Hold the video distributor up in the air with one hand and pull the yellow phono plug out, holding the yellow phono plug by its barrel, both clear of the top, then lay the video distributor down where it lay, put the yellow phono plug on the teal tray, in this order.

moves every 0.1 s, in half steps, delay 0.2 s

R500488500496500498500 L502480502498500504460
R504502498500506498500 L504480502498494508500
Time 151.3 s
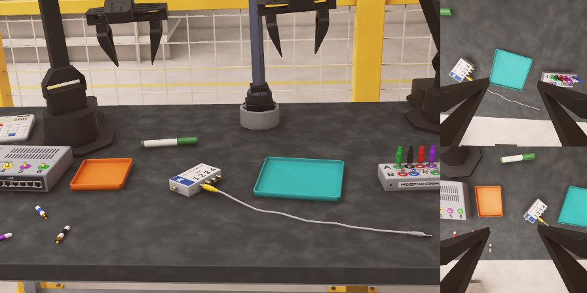C523 R456586545499600501600501505066 L537586558502600501600498504066

R510524494504514498500 L504482504496488512500
R520552490508526496500 L506486508496476518500
R528580486512536496500 L508482512496466524500
R536596482512542494500 L506484518496460528500
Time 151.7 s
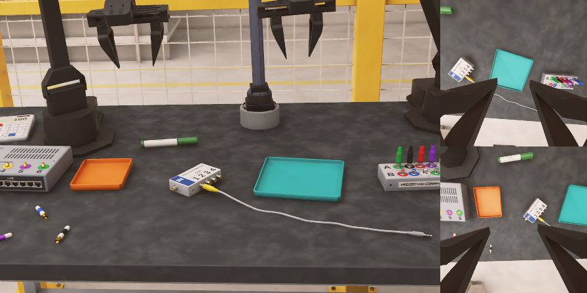C523 R457587545499600503600501501066 L536588558501600502600499507040

R540604478514546492500 L502488522496458530500
R542608476514548492500 L500490526496458530500
R542608472514548492500 L498490526496458532500
R540608472514548492500 L498490528496458532500
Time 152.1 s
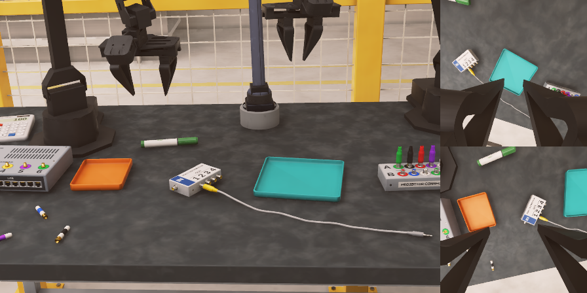C523 R464605542504599511597499475066 L536590561488599499594511532026

R540608476514548492500 L496490526496458532500
R540606478514548492500 L498490524496458530500
R538600480512546494500 L498490520496460528500
R534582482510538494500 L500488518496468524500
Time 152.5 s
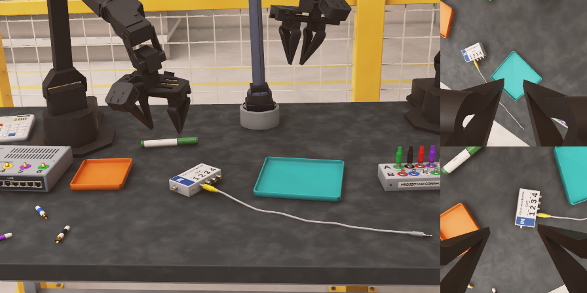C523 R470623538511598517587499451066 L536593564475597494581524554026

R526560486508528494500 L500484512496476520500
R516536490504518496500
R508516494 L500478506496492510500
R504504496500506498500
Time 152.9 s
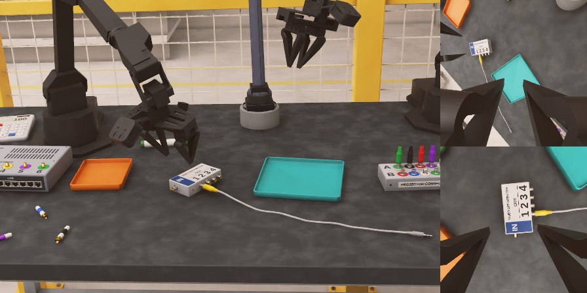C523 R475634537515597520578500437066 L535595566469595490569530566026

R502498498500504498500
R500496498
R500504496498498498500
R502516492494490500500
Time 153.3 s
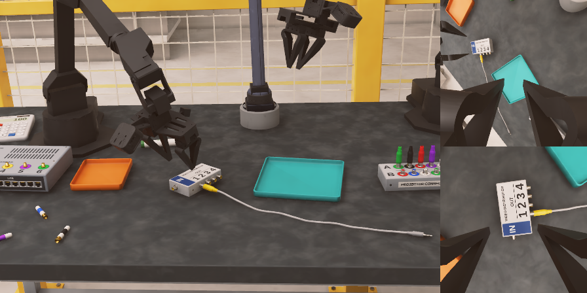C523 R476636536516597520576501435066 L535595566468594489567531567026

R502532490492486502500
R502546488492486502500
R504550494492488500500
R506548498
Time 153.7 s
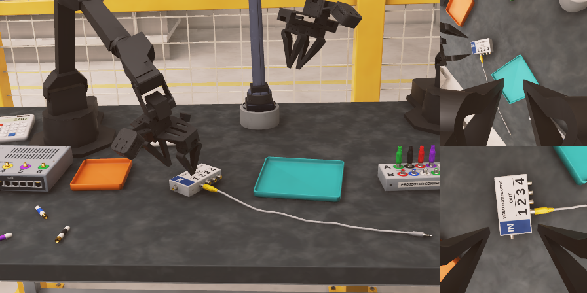C523 R475641535514597518579500439066 L535595566468594489567531567026

R506536500
R504526502
R504514502 L502472504
R504504502500500498500
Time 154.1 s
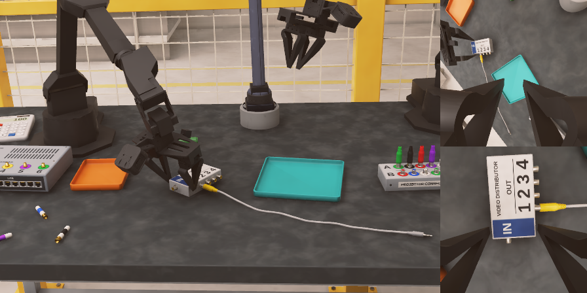C523 R475647534514598517581499441066 L535595566468594489567531567026

hold
hold
R504496500500498498460
R504496500500498498460
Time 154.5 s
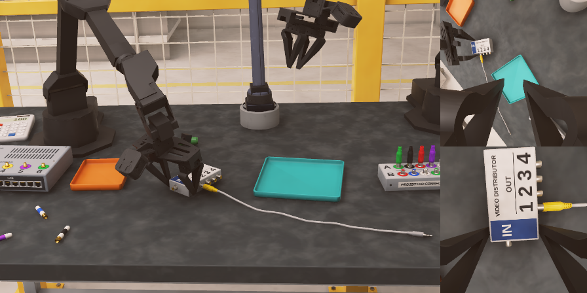C523 R475649534514598517581499441066 L535595566468594489567531567026

R504494500498500500460
R504494500498500500460
R504494500498500500490
R508476496498500498490 L500478504496498508500
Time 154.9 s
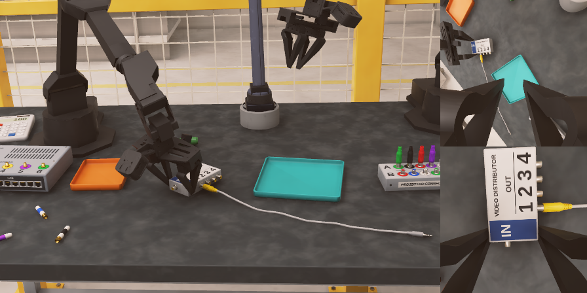C523 R475649535514598517581499441055 L535595566468594489567531567026

R512446492494500496490 L498484506496492512500
R526414498496496494500 L496494508496482516500
R546382506496492492500 L494504510496472522500
R570380530502484490500 L492510512496468524500
R592404556512474492500 L490512512494466526500
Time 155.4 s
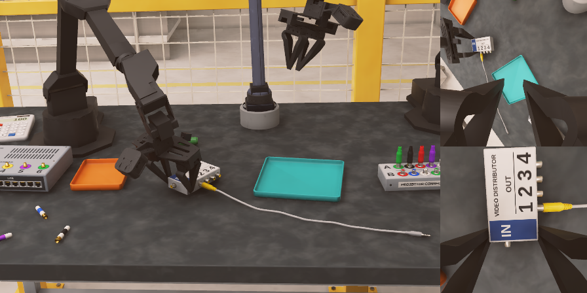C523 R476646535513597519581501442055 L535597566466593487562533571026

R612428578518468492500 L486522510496464526500
R624442590522464492500 L482536508496464524500
R626456594524464492500 L476552502496470520500
R620458590524466492500 L470564496496480516500
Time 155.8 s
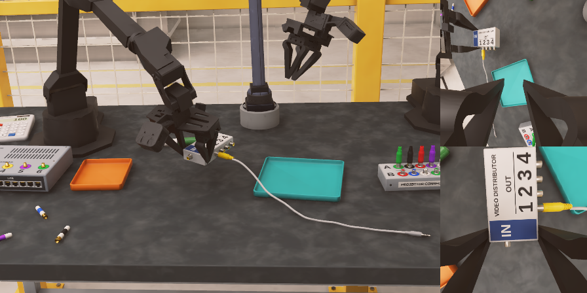C523 R488634544512595528588503452055 L533603567460589478542539582026

R600462572520472492500 L470566490496488510500
R576466552514480494500 L474556486
R550470530508488494500 L482534488
R532474514
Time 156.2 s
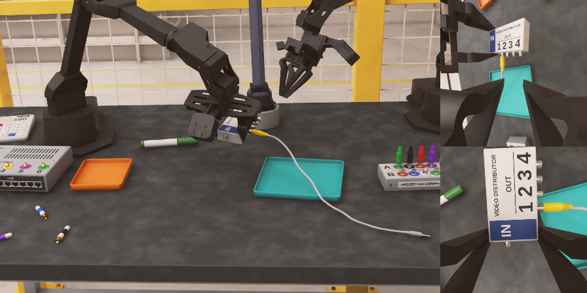C523 R503631556507591541594507468055 L530613567457586473529542586026

hold
hold
hold
hold
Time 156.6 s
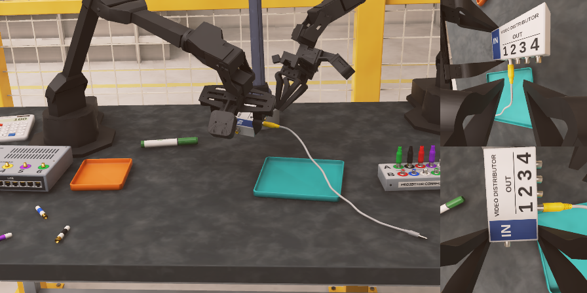C523 R508629560505589545596508473055 L528618566457586472528542586026

hold
hold
L496500492502494506500
L492508486504490512500
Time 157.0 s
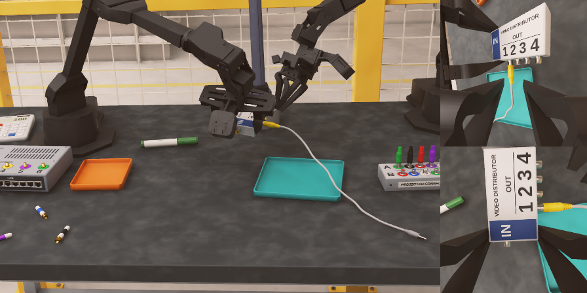C523 R508629560505589545596508473055 L528618566457586472528542586026

L486518480506486516500
L480524474506486516500
L476520474502490514500
L472510478
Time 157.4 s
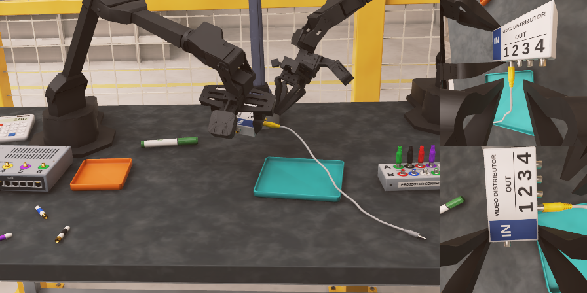C523 R508629560505589545596508473055 L526621564454584472521541589026

L474502482498496508500
L478492484
L482484486
hold
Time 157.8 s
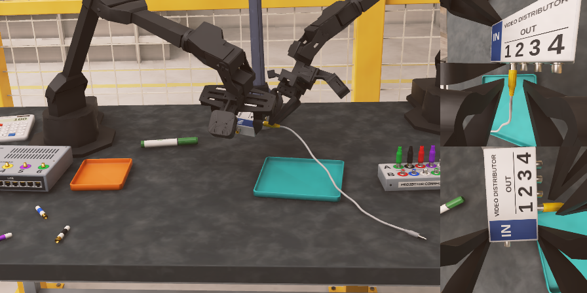C523 R508629560505589545596508473055 L524626562453584472518540590026

hold
hold
L488478490496500506474
hold
hold
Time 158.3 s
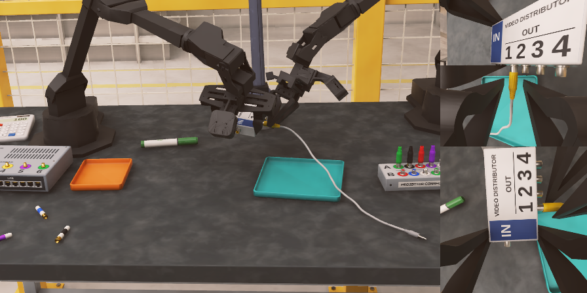C523 R508629560505589545596508473055 L523626561453583472518541590024

hold
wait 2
R508482500 L496480482498498506500
R504484500500498496500 L508484466498492504500
R498484500500496496500 L524488452498490502500
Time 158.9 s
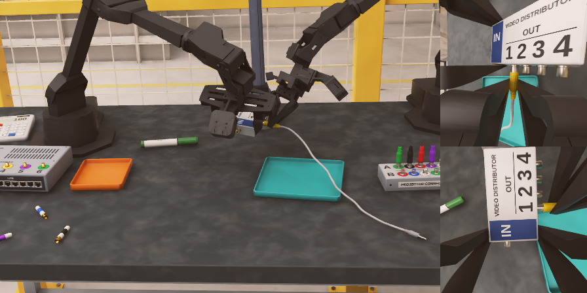C523 R508629560505589545596508473055 L523626561453583472518541590010

R492482502500492496500 L538490442498486500500
R486482504 L550492434498484498500
R484482504500490498500 L558492426
R480482504 L564494420498482496500
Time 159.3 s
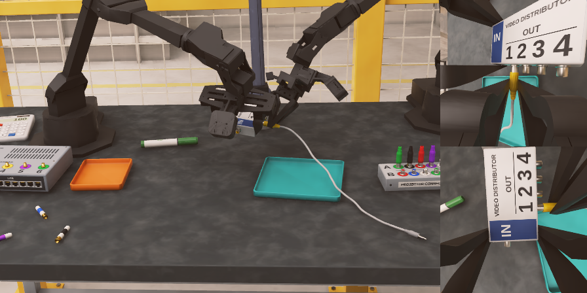C523 R508629560505589545596507474055 L523626561452583472517541590010

R478480502 L568492414498480496500
R480478504 L566492414498478498500
R492472502498496496500 L538482448496488502500
R496470498 L510480486
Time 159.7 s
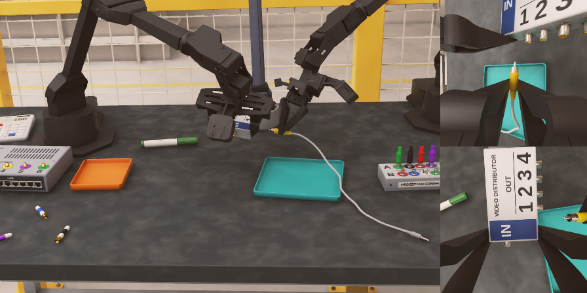C523 R505631560502588547597510477055 L532629551458585468511539591010

L502476494
hold
hold
hold
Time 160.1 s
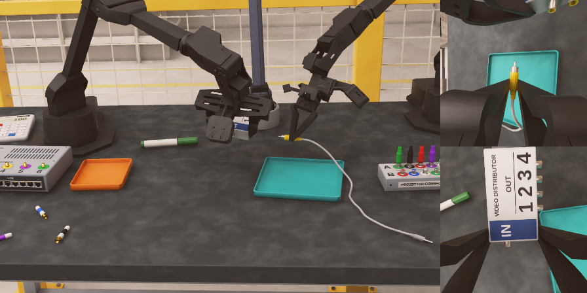C523 R505631560501588547597510478055 L533630550459586468511539591010

hold
hold
hold
hold
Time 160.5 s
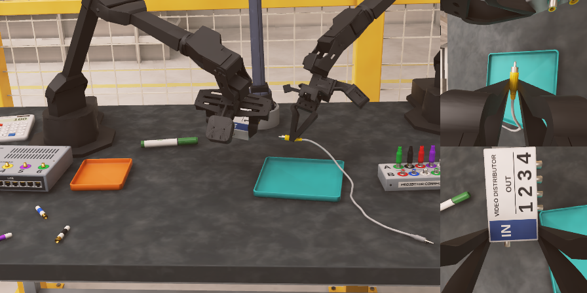C523 R505631560501588547597510478055 L534630550459586468511539591010

R486470484492506494500
R470474466486514494500
R448478442480524494500 L494474492498504504500
R428480420474534494500 L488476490502512500500
R412484410470538494500 L484480490508522496500
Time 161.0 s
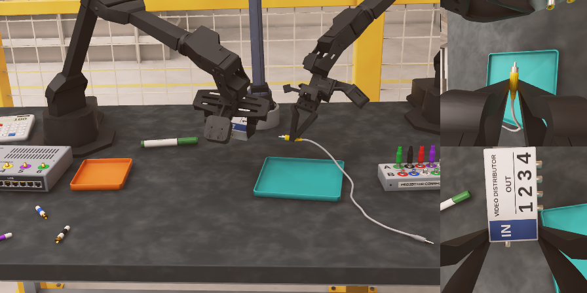C523 R502632559502589545596510476055 L534630550459586468511539591010

R402488406468538494500 L482486490514530494500
R402494410470536496500 L484490494518534492500
R410504416472534496500 L484492496520534492500
R426524430478528498500 L484490500520536492500
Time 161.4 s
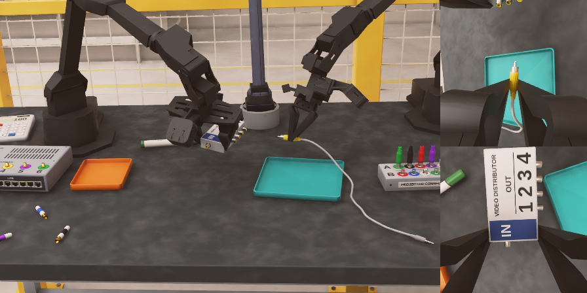C523 R488634546509595531590505457055 L533630550460589479526533591010

R446544446482520498500 L484492500518538490500
R468550466 L486490500518538490500
R484550480492506496500 L486490498518538490500
R494546490 L488490498518536490500
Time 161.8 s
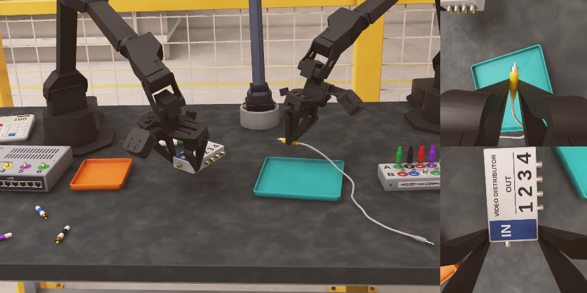C523 R477639536512597521583502445055 L532632551464593495545522587010

R498536494 L490490496516532490500
R500522494498502498500 L490488496512526494500
R502512496 L490486496508518496500
hold
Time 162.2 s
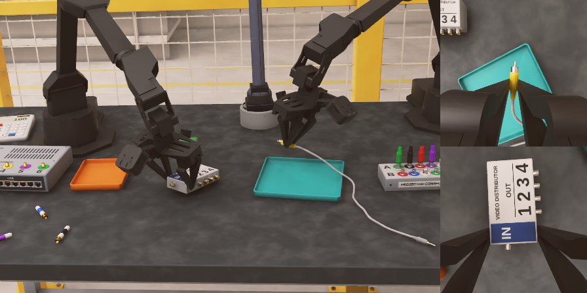C523 R475647534513598518582499443055 L531634552473595513563508577010

hold
hold
hold
hold
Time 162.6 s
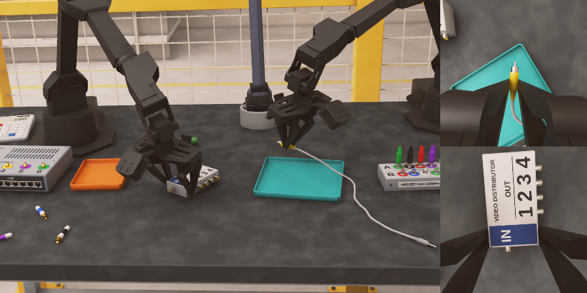C523 R475650534513598518582499443054 L531634553478596519569502572010

hold
hold
hold
hold
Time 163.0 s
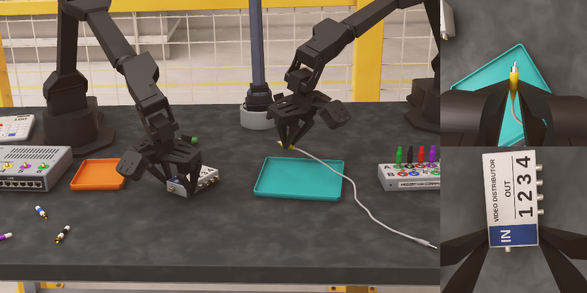C523 R475650534513598518582499442054 L531634553478596519569502572010

hold
hold
hold
hold
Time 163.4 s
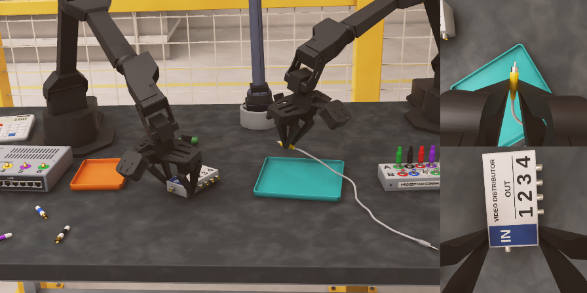C523 R475650534513598518582499442054 L531634553478596519569502572010

hold
hold
hold
hold
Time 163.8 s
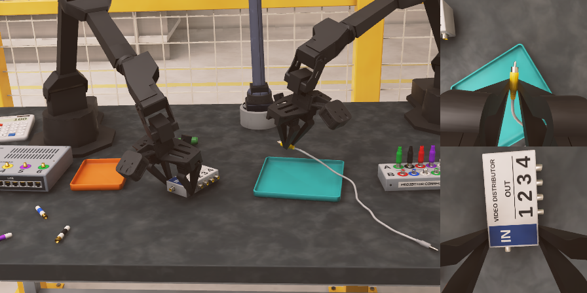C523 R475650534513598518582499442054 L530634553478596519569502572010

hold
hold
hold
R502496496500500498512
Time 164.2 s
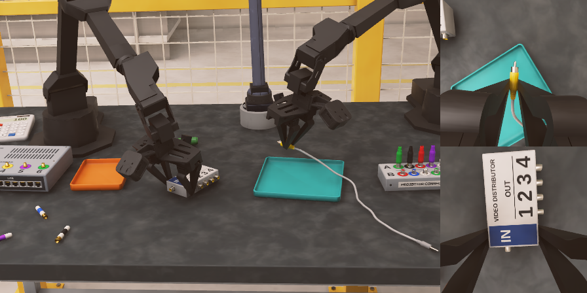C523 R475650534513598518582499442054 L530634553478596519569502572010

hold
hold
hold
R502482492496502498500 L494488494496502504500
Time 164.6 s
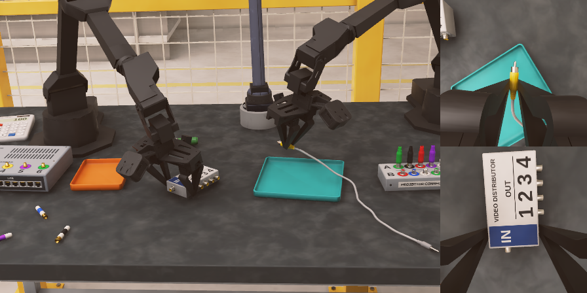C523 R475650534513597518582499442065 L530634553478596519569502572010

R504458486494502496500 L498504498496504502500
R506432482492502496500 L500524500496506498500
R508404482 L502546502496506496500
R500386492 L500554502496506494500
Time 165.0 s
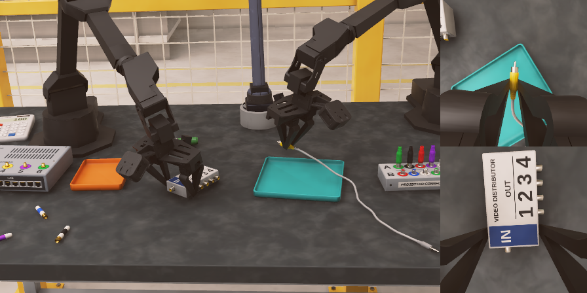C523 R475650535513597519582500442066 L530635552478596519570502572010

R482382514494502494500 L496546502
R466384532 L494532502498504500500
R456388542496502496500 L494518502
R456402540 L496508502
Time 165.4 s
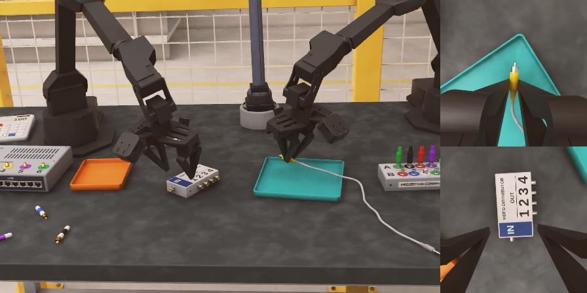C523 R474639535513598517582499442066 L531643552481597518571501570010

R466422530
R476442520
hold
hold
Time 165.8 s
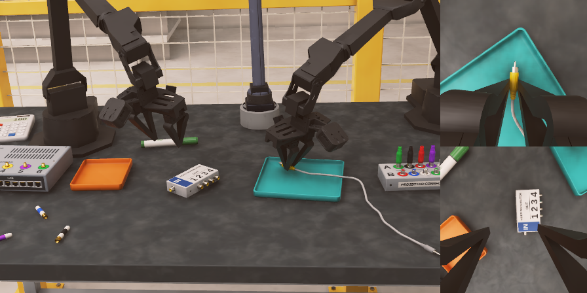C523 R468625541514598517582499442066 L531647552482597518572500570010

hold
R496482498
hold
hold
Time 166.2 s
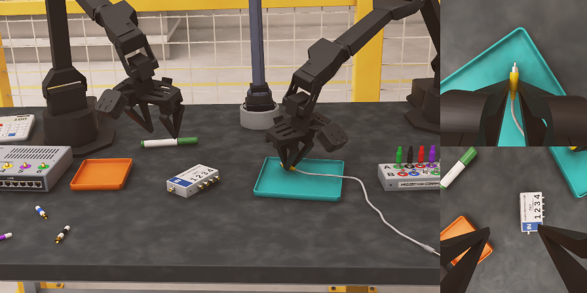C523 R467622543514598517582499442066 L531647552482597518572500570010

hold
L494490502500500502523
hold
hold
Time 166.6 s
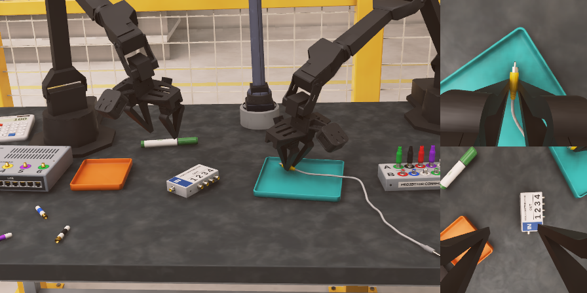C523 R467622543514598517582499442066 L531647552482597518572500570010

L494488500
hold
hold
L490476498498500504500
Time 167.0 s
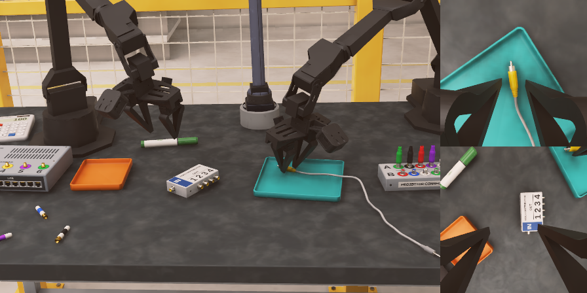C523 R467622543514598517582499442066 L531647553482597519572500570033

L486450492494500506500
L484422490494498508500
L484394490492498510500
L496374496
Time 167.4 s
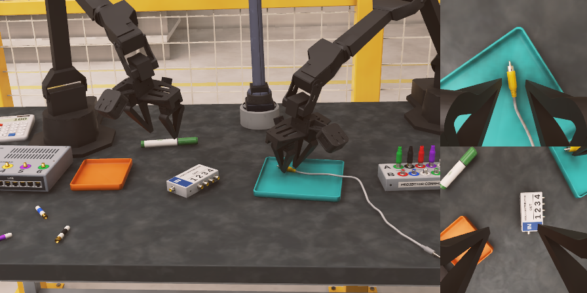C523 R467622543514598517582499442066 L531647553483597519572499570033

L520368508494498508500
L540370518
L554376526
L556392524496498504500
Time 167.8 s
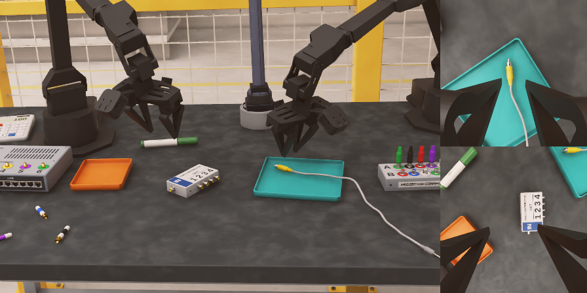C523 R467622543514598517582499442066 L532636553482597518571500570033

L546412518
L532434512
L520454506
hold
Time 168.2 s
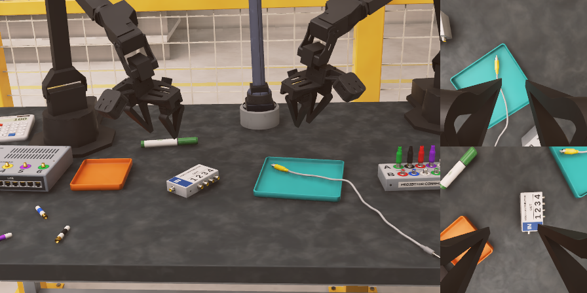C523 R467622543513598517582499442066 L540622557482597518571500570033

L506470498
hold
hold
hold
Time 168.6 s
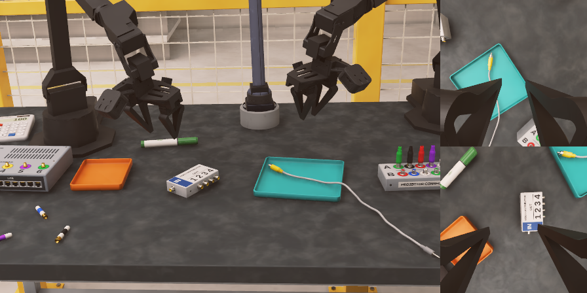C523 R467622543513598517582499442066 L542620559482597518571500570033

hold
hold
hold
hold
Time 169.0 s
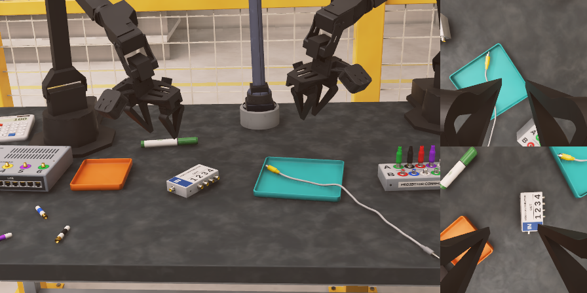C523 R467622543513598517582499442066 L542620559482597518571500570033

hold
hold
hold
hold
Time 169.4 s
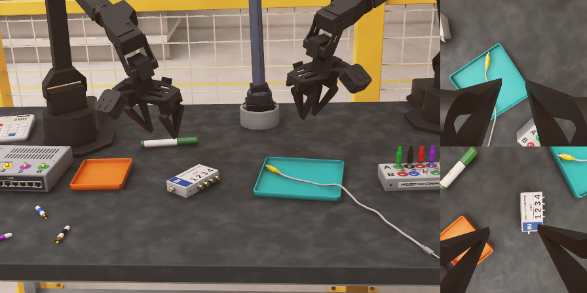C523 R467622543513598517582499442066 L542620559482597518571500570033

hold
hold
hold
hold
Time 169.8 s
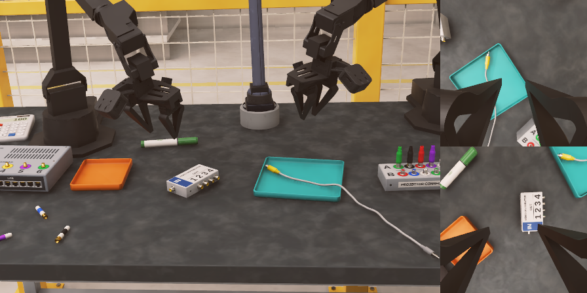C523 R467622543513598517582499442066 L542620559482597518571500570033

hold
hold
hold
hold
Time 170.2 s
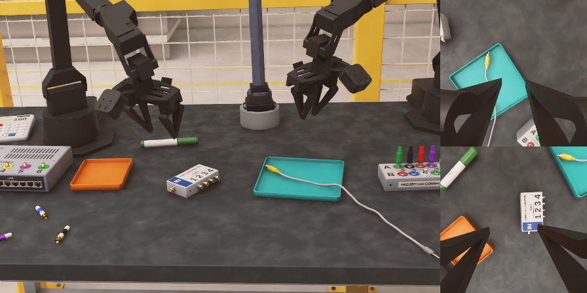C523 R467622543513598517582499442066 L542620559482597518571500570033

hold
hold
hold
hold
hold
hold
hold
hold
hold
hold
hold
hold
hold
hold
hold
hold
hold
hold
hold
hold
hold
hold
hold
hold
hold
hold
hold
R498482496496502498500
hold
hold
R500482496
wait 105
done
